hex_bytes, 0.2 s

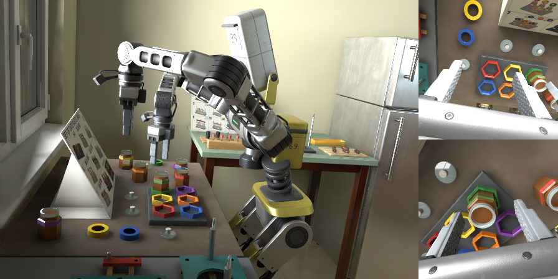R -139 401 1337, -1 100 0, 41 0 91, 70. L -208 245 1084, 0 100 0, -13 0 99, 70. Base. Camera 544, 2 23 97, 99 -10 0

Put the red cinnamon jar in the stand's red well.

A2E9697817EF8038D55DC6D09FD92E80580689A5D1800800800
